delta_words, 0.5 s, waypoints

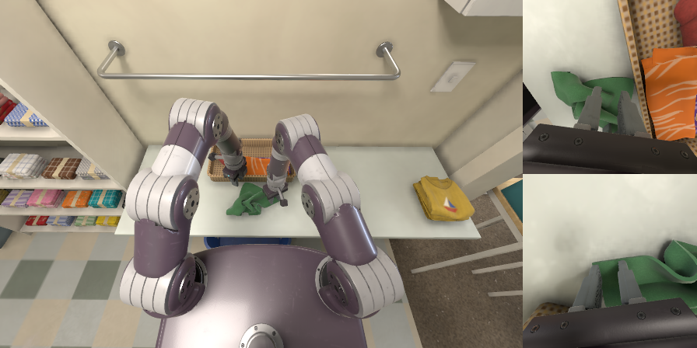R 58 857 414, 0 100 -1, -88 0 -48, 27. L -101 764 457, 0 100 1, 47 -1 88, 27. Base. Head 0 57. Camera 874, 0 84 54, 100 0 0

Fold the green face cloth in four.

R left 2 down 3 near 1 close 5 L right 0 B500500500
